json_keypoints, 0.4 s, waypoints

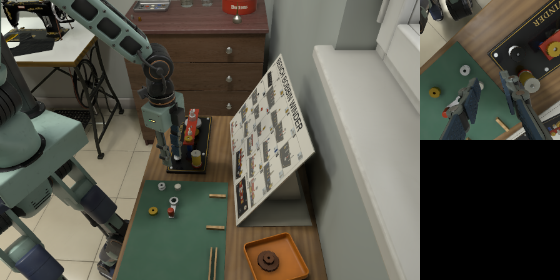R 360 216 899, 0 0 -100, 3 100 0, 34. Base. Camera 766 -279 1512, -37 65 -67, 89 46 -4
{"arm": {"points": [360.3, 216.0, 1019.5, 359.2, 188.8, 899.5, 360.8, 243.0, 899.4]}, "base": [0.0, 0.0, 0.000]}

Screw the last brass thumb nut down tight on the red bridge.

{"arm": {"points": [372.7, 135.0, 1015.5, 390.3, 114.5, 895.5, 353.9, 154.6, 895.5]}, "base": [-0.2, 0.0, 0.000]}
